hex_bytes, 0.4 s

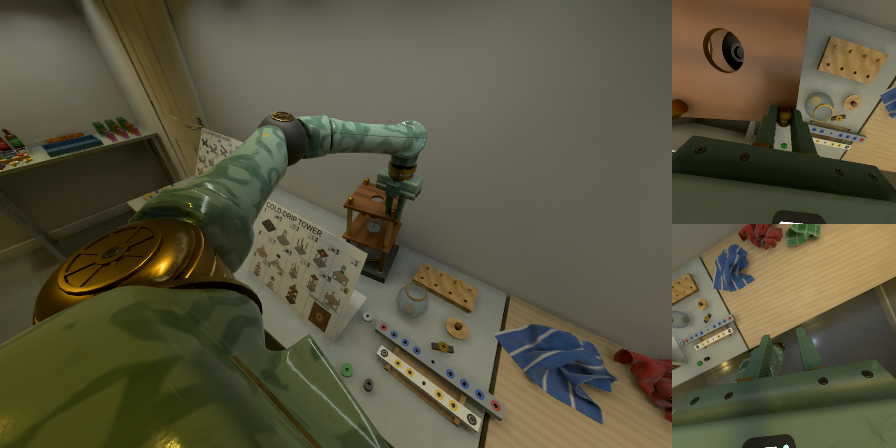R 484 202 -203, 30 92 24, 62 0 -78, 34. L 167 398 524, 0 100 0, 80 0 -60, 19. Base. Head 51 40. Camera 703, 0 65 76, 100 0 0

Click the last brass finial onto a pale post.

800800800800800800B198057FC7D3800800800FFF800800800800800
